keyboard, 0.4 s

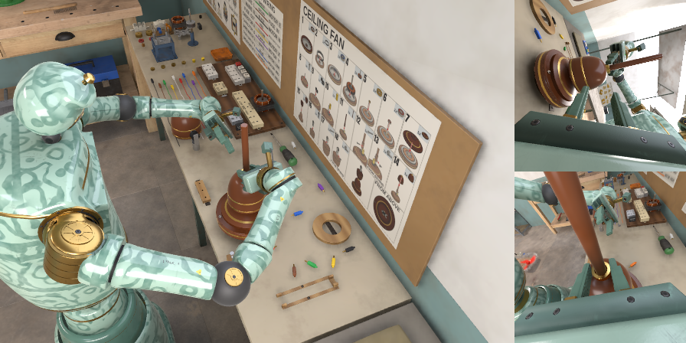R -35 885 916, -46 49 74, 85 0 52, 32. L -102 924 1077, 36 0 -93, -42 -89 -16, 41. Base. Camera 1103, 0 70 72, 100 1 0

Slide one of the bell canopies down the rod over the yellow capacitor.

R> a1 f1 z16
